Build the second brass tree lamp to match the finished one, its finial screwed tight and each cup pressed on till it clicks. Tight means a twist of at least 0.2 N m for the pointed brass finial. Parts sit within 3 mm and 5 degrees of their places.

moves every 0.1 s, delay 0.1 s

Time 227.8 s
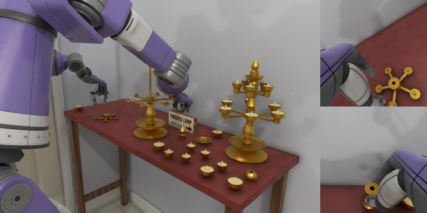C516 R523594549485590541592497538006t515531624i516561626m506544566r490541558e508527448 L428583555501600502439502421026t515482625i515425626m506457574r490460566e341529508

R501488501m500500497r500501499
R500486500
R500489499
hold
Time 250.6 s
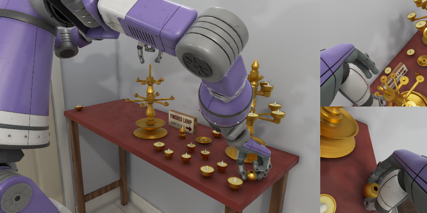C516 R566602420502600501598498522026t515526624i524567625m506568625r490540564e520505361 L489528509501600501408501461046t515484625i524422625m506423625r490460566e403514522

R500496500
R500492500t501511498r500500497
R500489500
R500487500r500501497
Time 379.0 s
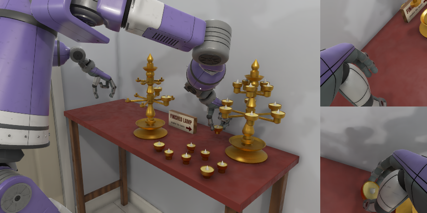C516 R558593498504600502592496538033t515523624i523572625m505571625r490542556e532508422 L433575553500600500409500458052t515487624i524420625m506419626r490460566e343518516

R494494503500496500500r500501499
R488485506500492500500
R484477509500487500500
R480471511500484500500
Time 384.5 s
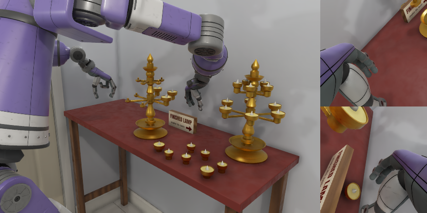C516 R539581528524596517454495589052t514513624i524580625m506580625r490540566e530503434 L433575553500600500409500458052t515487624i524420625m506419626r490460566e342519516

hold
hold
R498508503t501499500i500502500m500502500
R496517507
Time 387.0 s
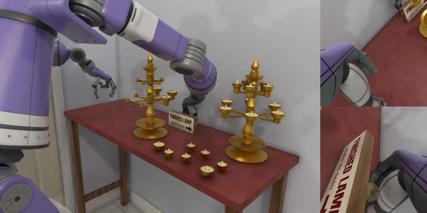C516 R536598533524596517454496589037t515519624i524570625m506571625r490540566e519518443 L433575553500600500409500458052t515487624i524420625m506419626r490460566e342519516

Rt502526493i498490497m499489496r500500497
Ri498488497m499487496r500500497
hold
R500497500r500500497
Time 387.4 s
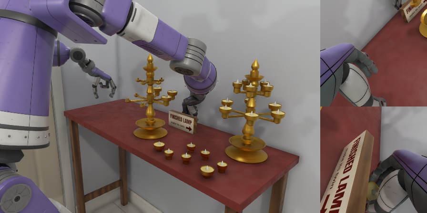C516 R536599533524596517454496589034t515521624i523570625m505571625r490540561e519518443 L433575553500600500409500458052t515487624i524420625m506419626r490460566e342519516

R500493500e505491499
R500488500r500501497e507487498
R499487500
R500492499
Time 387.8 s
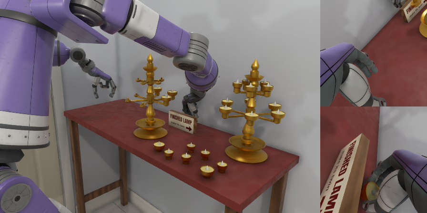C516 R536594533524596517454496589034t515521624i523570625m505571625r490541558e522514442 L433575553500600500409500458052t515487624i524420625m506419626r490460566e343518516

Rr500501498
hold
R499500501
R499498501
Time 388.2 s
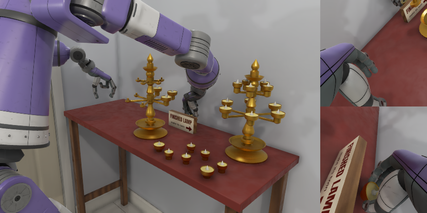C516 R536594533524596517454496589034t515521624i523570625m505571625r490542556e522513441 L433575553500600500409500458052t515487624i524420625m506419626r490460566e343518516

R497488501500502500500
R495475500500503499500
R492462501500505500500t501527493i499487497m501486496r499501499
R489453500500507500500t501530491i499485496m500484494e516449498
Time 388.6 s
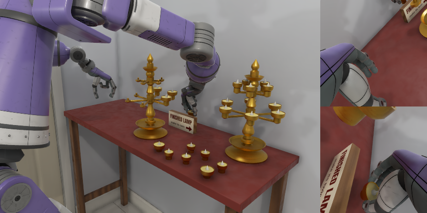C516 R535586533525595517457496590034t515521624i523570625m505571625r490542556e525508440 L433575553500600500409500458052t515487624i524420625m506419626r490460566e343518516

R487448500500507500500t502533489i498484495m500483493e512445498
R486447500500508501500t503535488i498483495m499482493e508453496
R484448500499508501500m500482493e505464493
R483447500499508501500e504470491
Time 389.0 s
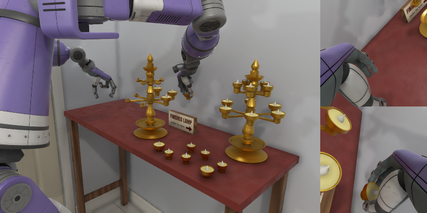C516 R529564533527595514467495594033t515521624i524569625m506571625r489543555e530487439 L433575553500600500409500458052t515487624i524420625m506419626r490460566e343518516

R482447501500508501500e502472493
R480450502500508501500e499474498
R475450502499508500500e497475500
R469453502499508500500e494475505
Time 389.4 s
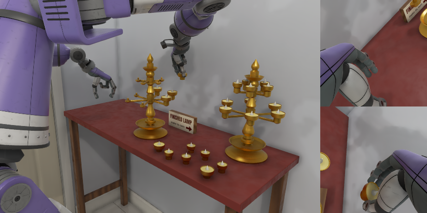C516 R521542533528595511478495597033t515521624i524568625m507571625r489543555e531475436 L433575553500600500409500458052t515487624i524420625m506419626r490460566e343519516

R463464502500508500500e491478511
R456474502500508500500
R450491502499508500500
R448507502499508500500
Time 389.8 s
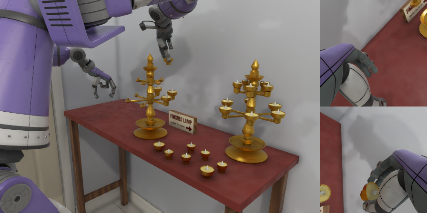C516 R504528534529595507490495599033t514521624i524568625m507571625r489543555e528466440 L433575553500600500409500458052t515487624i524420625m506419626r490460566e342519516

R452523502500508500500e481508533
R456531502500508500500e479513534
R458535502500507500500e477518534
R459537501500507500500t505535487e475522533
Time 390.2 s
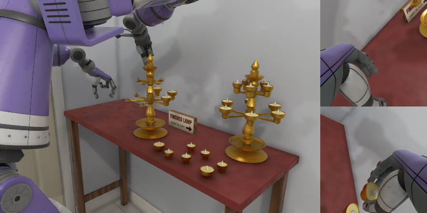C516 R484538534530595503502496600033t514521624i524568625m507571625r489543555e520468454 L433575553500600500409500458052t515487624i524420625m506419626r490460566e343519516

R461535500500507500500e473522530
R468531497500507500500e476521524
R487523489e492514508
R505517480500502500500t503532490i497485496m499484494e508508494
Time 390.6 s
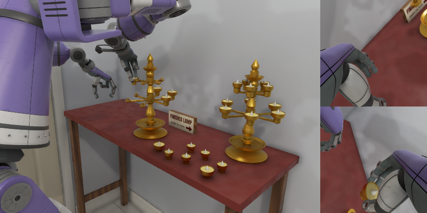C516 R469552533530595500512496599033t516521624i525569625m507571625r489543555e509477466 L433575553500600500409500458052t515487624i524420625m506419626r490460566e343518516

R513510482t503533489m499483494
R510509487500500501500t502526493i498488497m500486496
R505505494t502525493i498488497m500487496
hold
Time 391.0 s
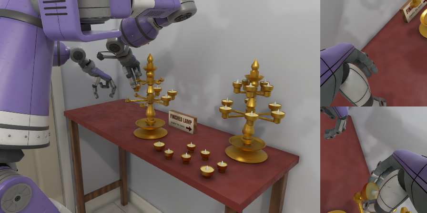C516 R473557527529596500513496599034t516521624i524569625m506571626r489543555e513480463 L433575553500600500409500458052t515487624i524420625m506419626r490460566e343518516

hold
hold
R500501500
R499503500
R499506500
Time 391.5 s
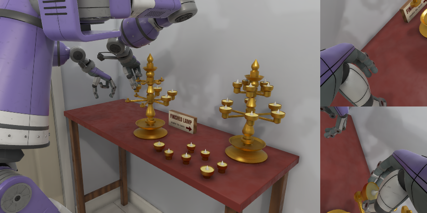C516 R473557527529596500513496599034t516521624i524569625m506571626r489543555e513480463 L433575553500600500409500458052t515487624i524420625m506419626r490460566e343518516

R500508500
R500510500
R500509500
R500506500
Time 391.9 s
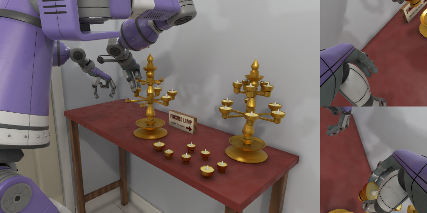C516 R473561527529596500513496599034t516521624i524569625m506571626r489543555e513483463 L433575553500600500409500458052t515487624i524420625m506419626r490460566e343518516

Rt503529491i498487496m500486494
Rt503532490i498485496m500484494
Rt504536488i498484495m500483493
Rt503528492i499488497m500487496
R501503500t501510498i500496499m500495499
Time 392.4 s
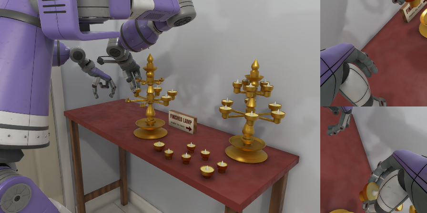C516 R473561527530596500513495599033t515521624i523568625m506570625r489543555e513483463 L433575553500600500409500458052t515487624i524420625m506419626r490460566e343518516

R501501500t500499500i500501500m500501500
Rt500499500i499502500m500501500
R500498500t500499500i499502500m500502500
R499489500t500499500i500502500m500502500e500490500
R497479503t500495500i500506500m500506500r500499502e498484501
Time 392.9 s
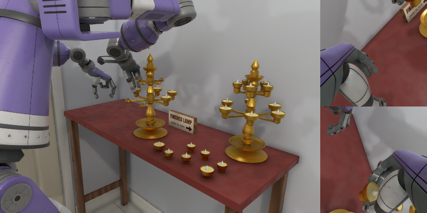C516 R473561527529596500513496599038t515518624i523571625m506572625r489543555e513483463 L433575553500600500409500458052t515487624i524420625m506419626r490460566e343518516

R488476514t500493500i500509500m500508500r500499505e489486509
R480476524t500495500i500508500m500506500e482488515
R487467520500500501500t500499500r501499505e487483509
R501454511500501502500r501499505e503475494
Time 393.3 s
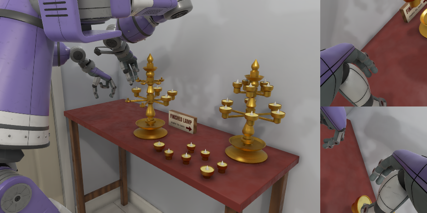C516 R468551532529596500513496599052t515512624i523579625m506580625r489542559e509477467 L433575553500600500409500458052t515487624i524420625m506419626r490460566e343519516

R512449501501501502500r501499505e511471485
R517451494500500502500r500499504e516473479
R522451490500500503500e520475473
R525458484500501503500e522480469
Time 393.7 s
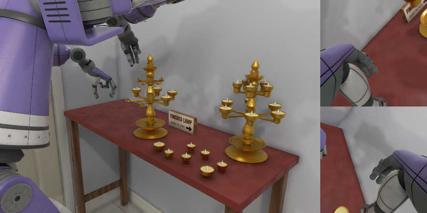C516 R472530534527596501514495599052t515513624i523580625m506580625r490541565e512466461 L433575553500600500409500458052t515487624i524420625m506419626r490460566e343518516

R530464477501501502500e525482463
R534471471500501502500e527488458
R536483465500501503500e528498453
R536493461500501503500e527503448 Le501498500
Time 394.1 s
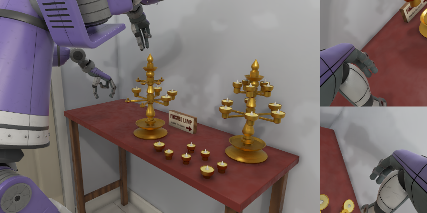C516 R484515524523597501515495599052t515513624i523580625m506580625r490540566e522459446 L433575553500600500409500458052t515487624i524420625m506419626r490460566e343518516

R535505460e525511448
R533511460500501502500e520514448
R531516459500501503500
R527517462
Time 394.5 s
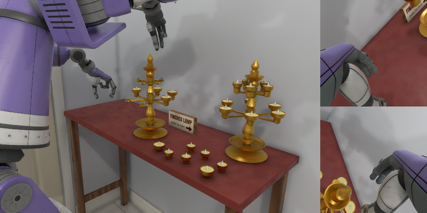C516 R499516507519598502516495599052t515513624i523580625m506580625r490540566e533463423 L433575553500600500409500458052t515487624i524420625m506419626r490460566e343518516

R517513476499500501500
R505504493
hold
hold
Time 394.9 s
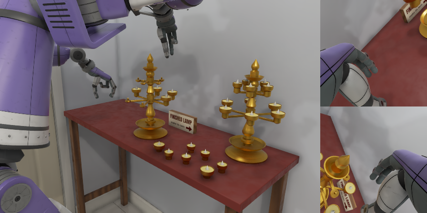C516 R506520497517599502516495599052t515513624i523580625m506580625r490540566e536468409 L433575553500600500409500458052t515487624i524420625m506419626r490460566e342518516

hold
Re501509500
Re503521502
Re503526503
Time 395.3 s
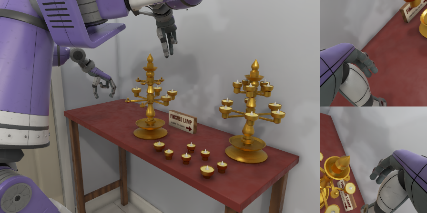C516 R506520497517598501516496599052t515513624i523580625m506580625r490540566e536470409 L433575553500600500409500458052t515487624i524420625m506419626r490460566e343518516

Re503527502
Re502526502
Re501525503
Re500526504
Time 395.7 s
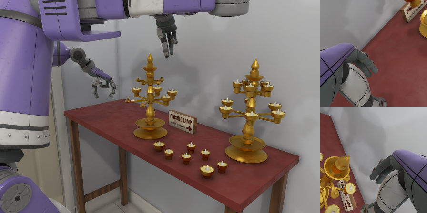C516 R506520497517599501517496599052t515513624i523580625m506580625r490540566e538483411 L433575553500600500409500458052t515487624i524420625m506419626r490460566e342518516

Re498527506
Re497528506
Re496528507
Re494529509
